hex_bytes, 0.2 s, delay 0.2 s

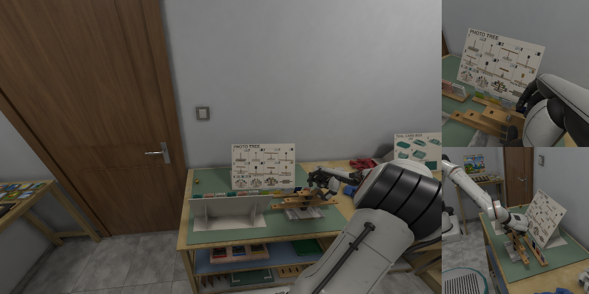R 474 598 520, -42 91 -2, -8 -1 100, 22, tips 24 36 154, 24 97 157, 8 62 104, -14 57 93, -31 56 81. Base. Camera 775, 0 53 85, 100 0 0

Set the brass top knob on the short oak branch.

80C7F97B6800800800D6B800800800800800800800800800800800800800800800800800800
